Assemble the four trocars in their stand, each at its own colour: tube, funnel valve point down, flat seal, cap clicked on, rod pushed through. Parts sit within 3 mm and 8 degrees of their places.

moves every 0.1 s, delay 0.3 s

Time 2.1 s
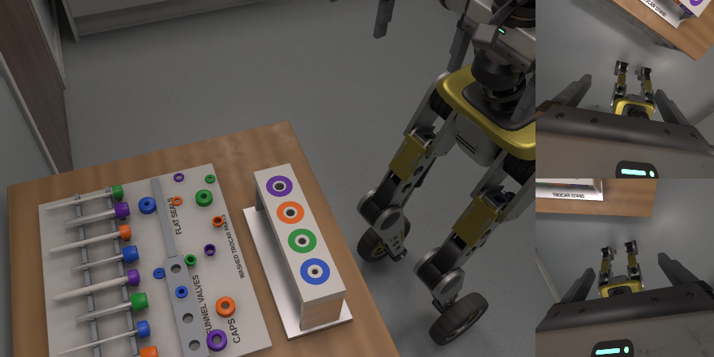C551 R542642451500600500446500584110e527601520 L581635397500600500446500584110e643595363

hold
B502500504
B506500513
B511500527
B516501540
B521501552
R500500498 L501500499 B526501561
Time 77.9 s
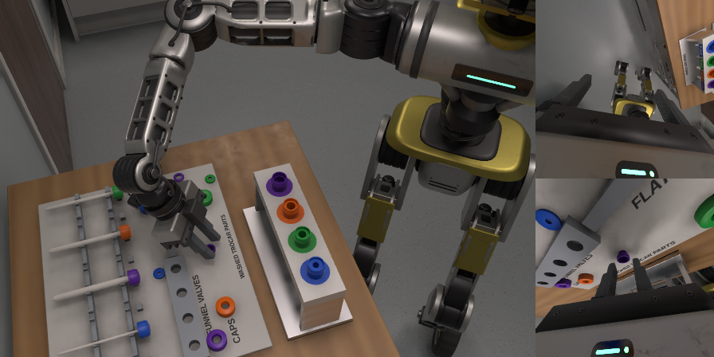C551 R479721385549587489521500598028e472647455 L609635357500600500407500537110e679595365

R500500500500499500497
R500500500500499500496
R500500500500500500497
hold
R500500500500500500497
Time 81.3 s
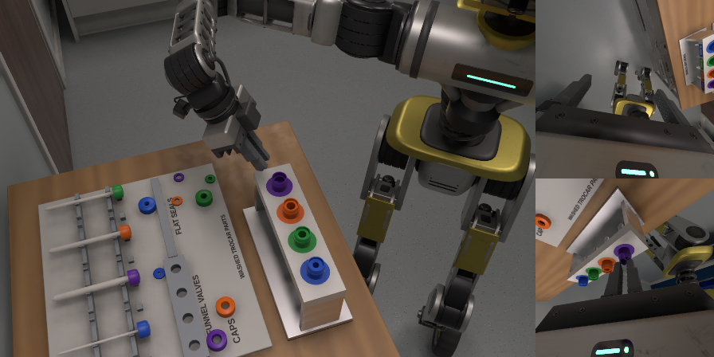C551 R503683404549587490520500598009e478648481 L609635357500600500407500537110e679595365

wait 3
R508501498
R515503497
R518505497
R516507497
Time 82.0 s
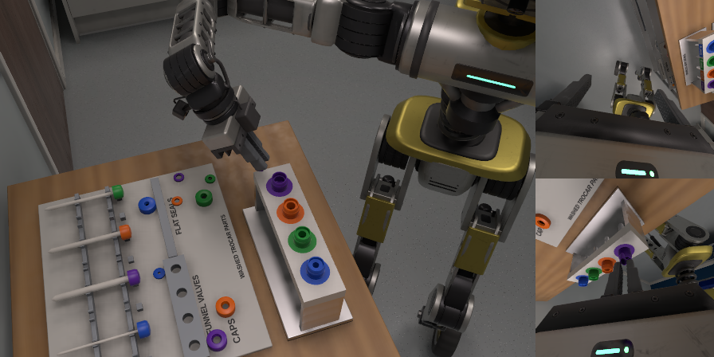C551 R503683404549587490520500598009e478648481 L609635357500600500407500537110e679595365

R511509498
R506510499
R503509499
R502506499
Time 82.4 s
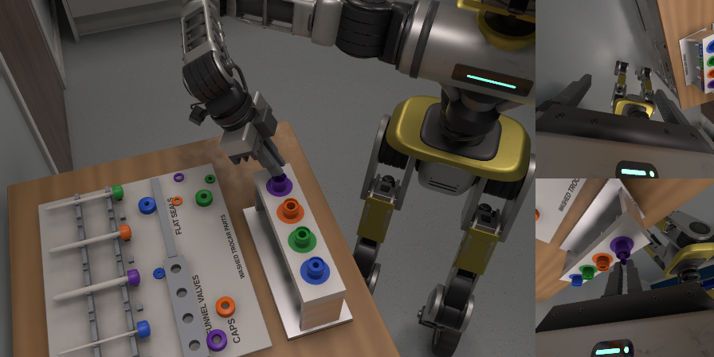C551 R510685403549587490520500598009e477648479 L609635357500600500407500537110e679595365

R501503500
R501502501
R501501500
hold
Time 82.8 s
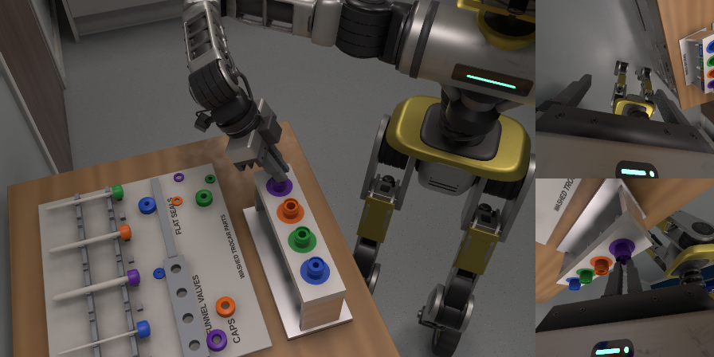C551 R512688402549587490520500598009e477648479 L609635357500600500407500537110e679595365

R500500499
R499501499
hold
R500500500500500500519
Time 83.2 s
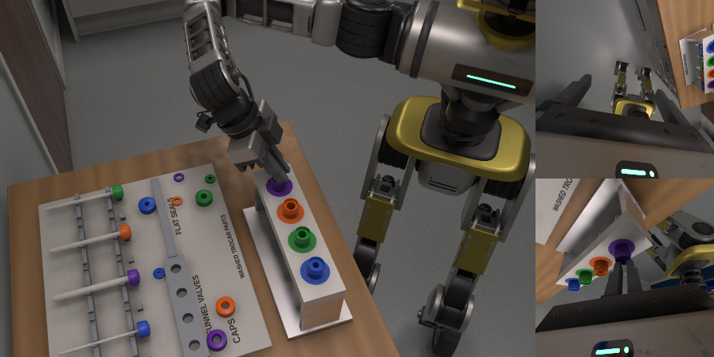C551 R512689402549587490520500598009e477648479 L609635357500600500407500537110e679595365

R500500501
R500501501
hold
hold
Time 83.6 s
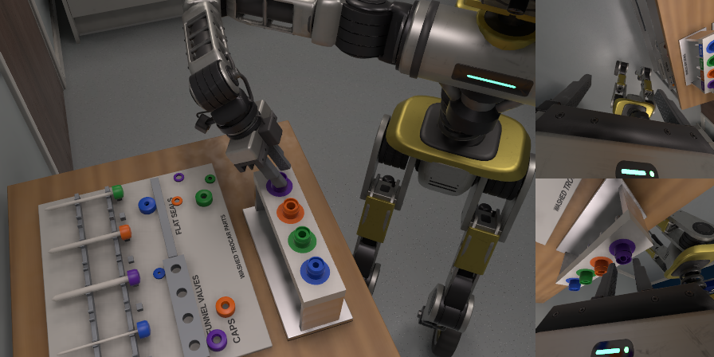C551 R512689402549587490520500598028e477648479 L609635357500600500407500537110e679595365

hold
R500492500500502500500
R499484499500505500500
R494484496500510500500
R488490493500516500500
R484496491500519500500
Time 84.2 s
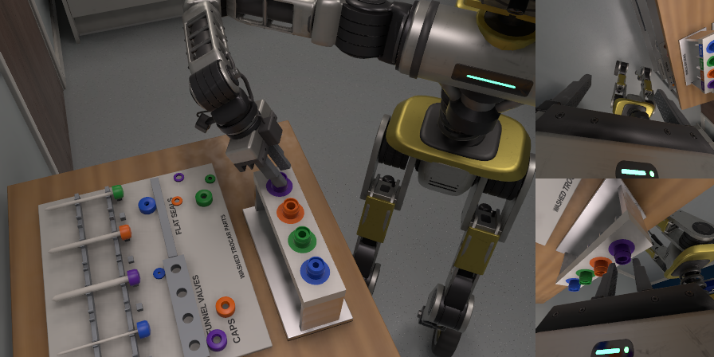C551 R512688402549587489521500598028e477648480 L609635357500600500407500537110e679595365

R483500490500520500500
R482503490500520500500
R482504490500520500500
R483505490500520500500
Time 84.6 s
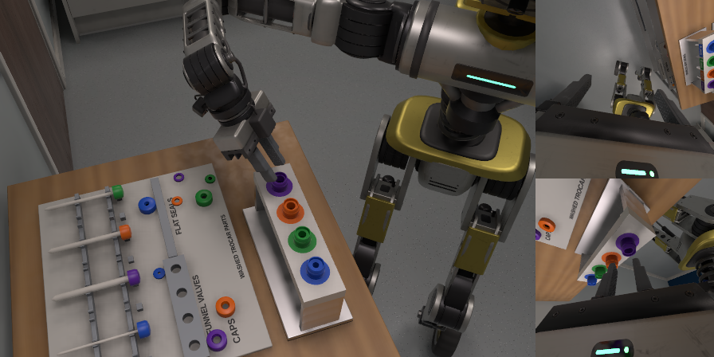C551 R507683400546587479541500591028e478648482 L609635357500600500407500537110e679595365

R483506490500520500500
R483506491500520500500
R483506491500520500500e503505504
R483507491500520501500
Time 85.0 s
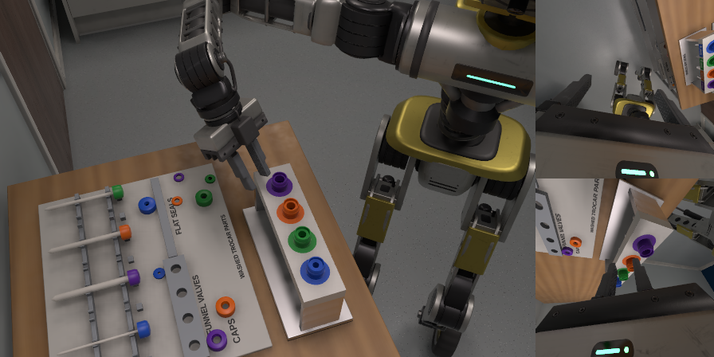C551 R500685395538587467566500575028e480649485 L609635357500600500407500537110e679595365

R483507491500519501500
R483508491500519500500
R483507491500520500500
R483508492500520500500
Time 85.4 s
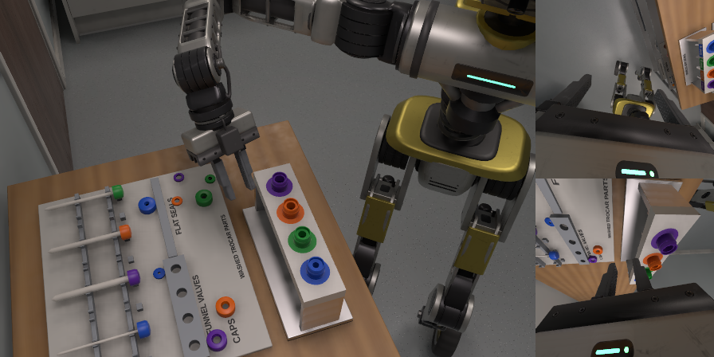C551 R492687391526587458585500552028e480650486 L609635357500600500407500537110e679595365

R483508492500520501500
R483508492500520501500
R484508492499520500500
R484509492500520500500
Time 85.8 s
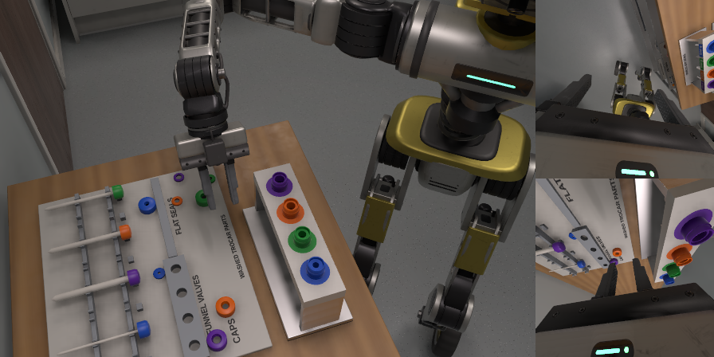C551 R485691388513587452597499526028e480650486 L609635357500600500407500537110e679595365

R483509492500520500500
R483509492500520500500
R484509493500519500500
R484509493500519501500
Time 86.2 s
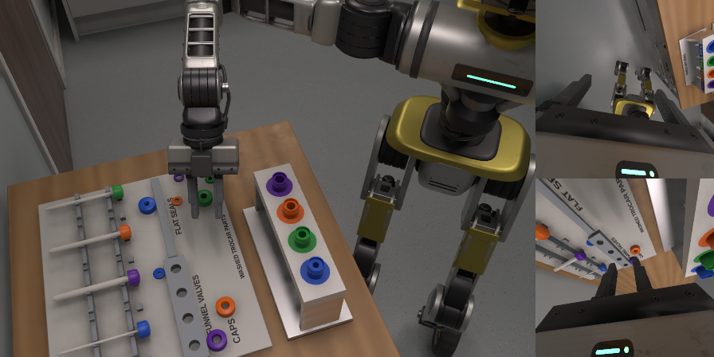C551 R478694384498587450600500496028e479649484 L609635357500600500407500537110e679595365

R484509493500520501500
R484510493500521500500
R484511494500520500500
R484510494500520500500
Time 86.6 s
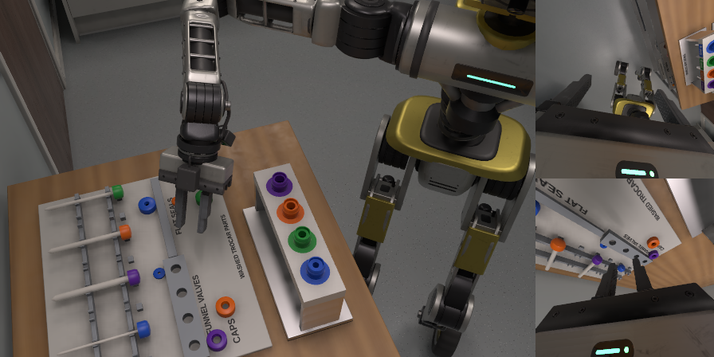C551 R472698381486587452596500471028e477648479 L609635357500600500407500537110e679595365

R485510494500520500500
R485511494500520500500
R486512494500520500500
R486512494500520500500e496496477 Le500500500
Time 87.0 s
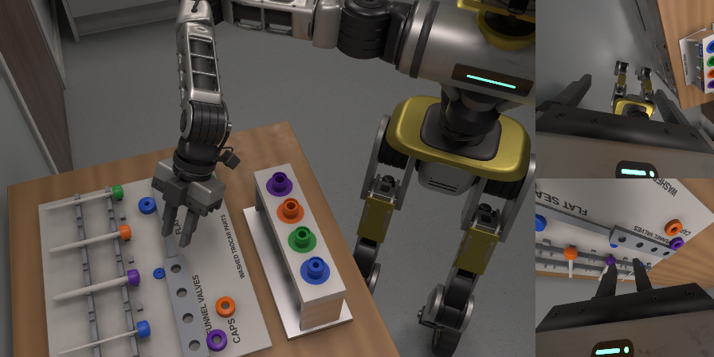C551 R464703378471587460581500441028e475647472 L609635357500600500407500537110e679595365

R487512495500520501500
R487512495500519501500
R490515496500519500500
R492513497500516500500
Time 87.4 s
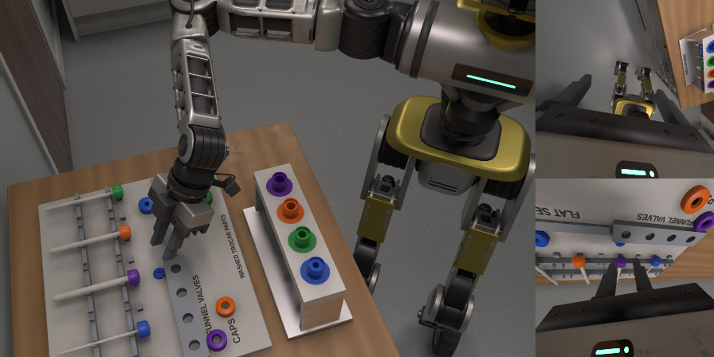C551 R458708376461587470560500420028e473646462 L609635357500600500407500537110e679595365

R496510499500512500500
hold
R500501500500502500500
R500500500
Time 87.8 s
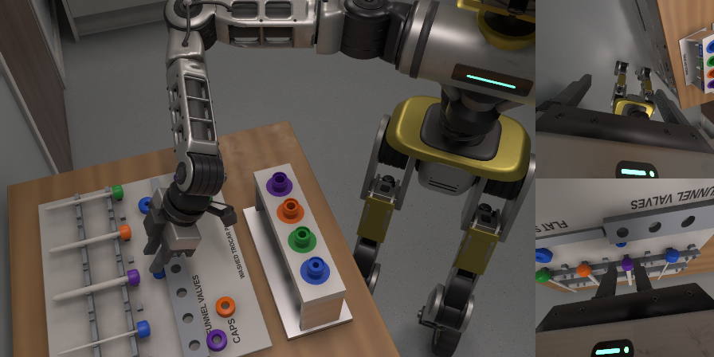C551 R453714374453587482536500407028e472646453 L609635357500600500407500537110e679595365

hold
hold
hold
hold
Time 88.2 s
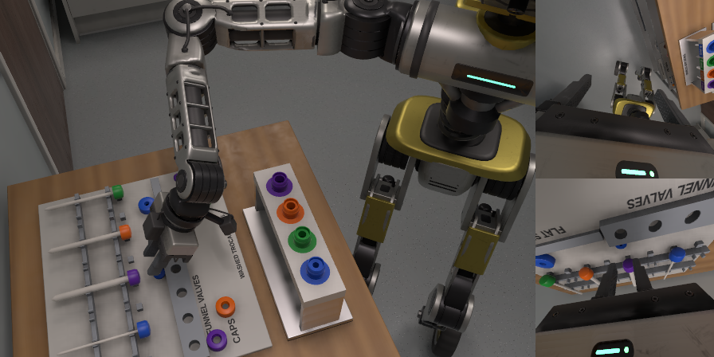C551 R453715374453587485531500405028e472647451 L609635357500600500407500537110e679595365

R500508500
R500516500
R500519501
R500517500
R500512500
R500508500
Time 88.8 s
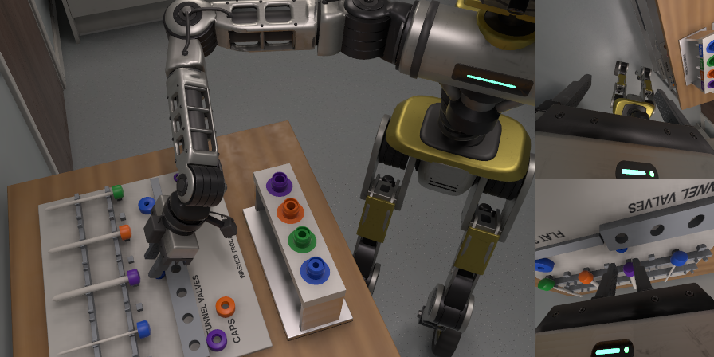C551 R453718374453587485531500405028e472648450 L609635357500600500407500537110e679595365

hold
hold
R501500500499500500497
R501500500500500500496
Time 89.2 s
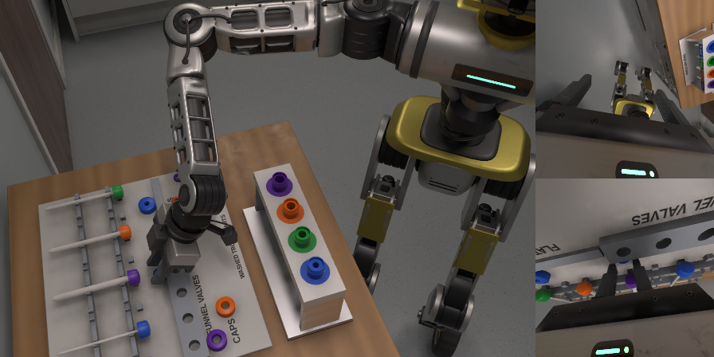C551 R453724374453587485531500405028e472649449 L609635357500600500407500537110e679595365

R500500500
R500500499500500500497
hold
R500500500500500500497
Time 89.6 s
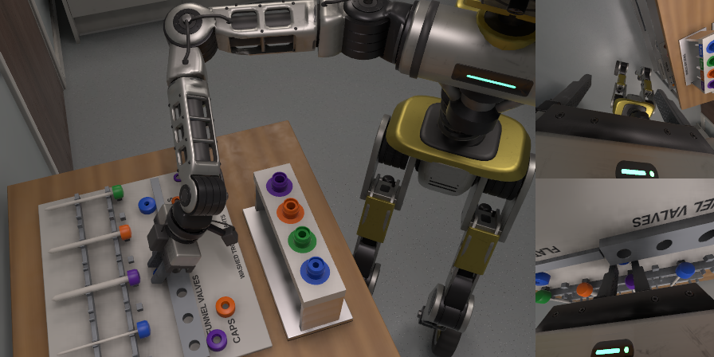C551 R453724374453587484531500405024e472649449 L609635357500600500407500537110e679595365

hold
hold
R500500500500500500496
R500500500500500500509
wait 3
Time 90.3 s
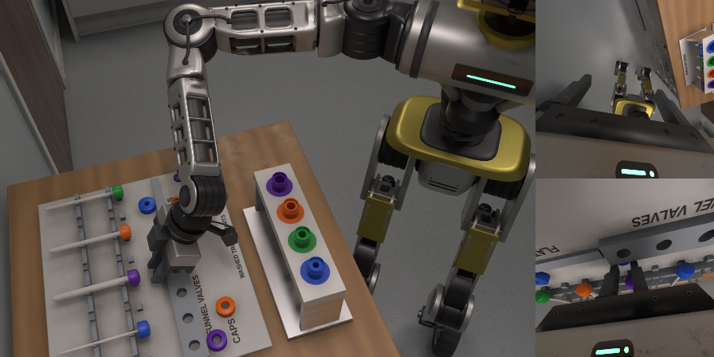C551 R453724374453587485531500405021e472649449 L609635357500600500407500537110e679595365

hold
R500491500500498500500
R502482500500495500500
R507476499500490500500
R513477498500485500500
R517478496500482500500
R520480496500480500500
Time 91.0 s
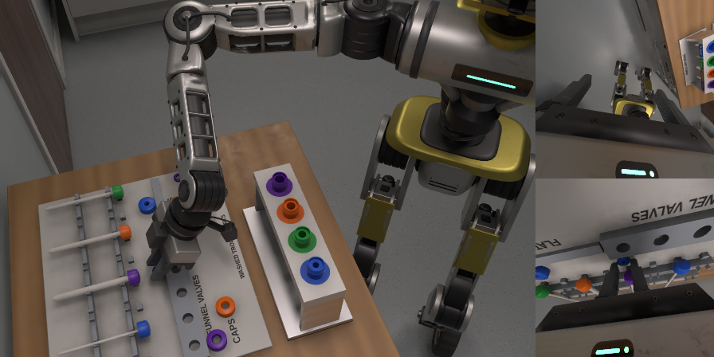C551 R453720374453587483534500406021e472648451 L609635357500600500407500537110e679595365

R522480496500480500500
R523481497500481500500
R523482497500481500500
R524484497500481499500
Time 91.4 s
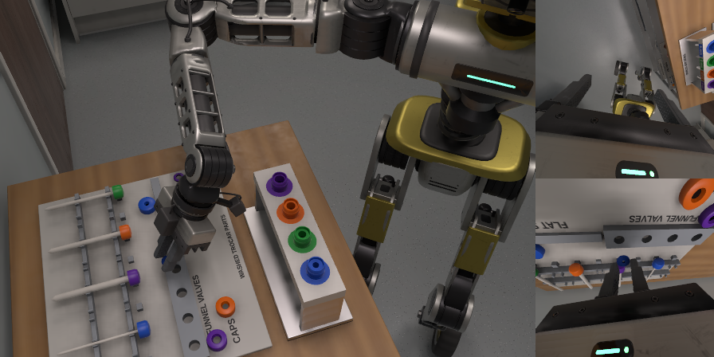C551 R460711372459587472557500418021e472647458 L609635357500600500407500537110e679595365

R525484496500481499500
R525484496500481500500
R525484496500480500500
R525485497500480500500
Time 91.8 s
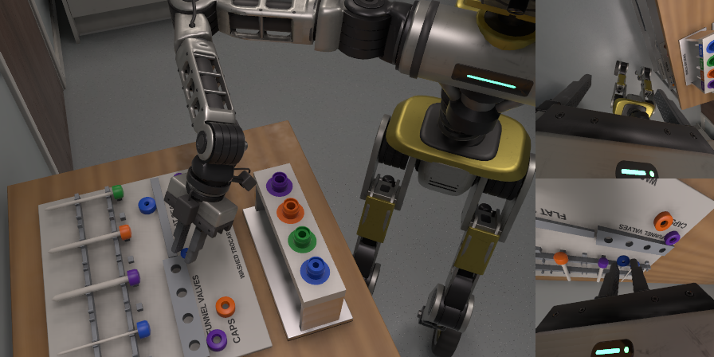C551 R470703371469587461578500437021e473646463 L609635357500600500407500537110e679595365

R525485497500481500500
R526486497500481499500
R526486496500481499500e500494499 Le500500500
R527486497500480500500
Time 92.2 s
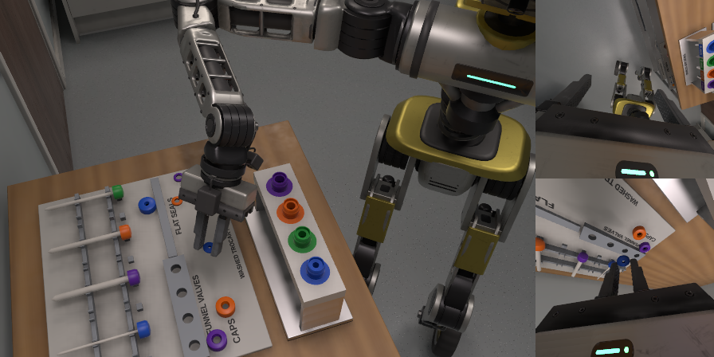C551 R481696370481587454593500462021e473645465 L609635357500600500407500537110e679595365

R527486497500480500500
R527488497500481500500
R527488497500481500500
R528488497500481500500
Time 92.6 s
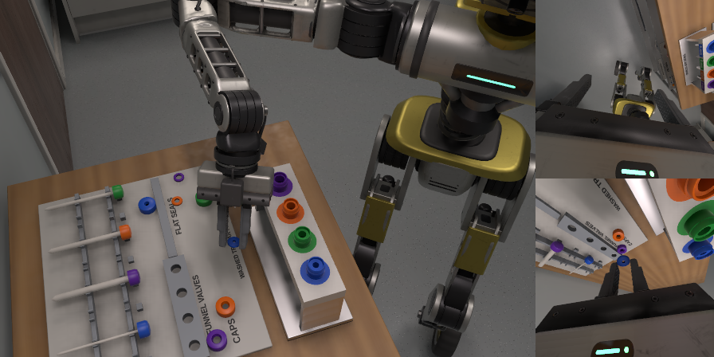C551 R492690368495586450600500490021e473643464 L609635357500600500407500537110e679595365

R528489498500481499500
R528490498500480499500
R528492497500480500500
R527495497500482500500
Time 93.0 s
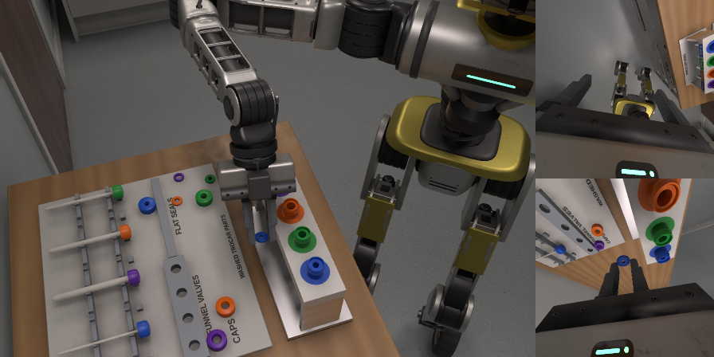C551 R504684367509587451598500519021e473642461 L609635357500600500407500537110e679595365

R521501498500485500500
R514506499500489500500
R506505500500494499500
R502502500
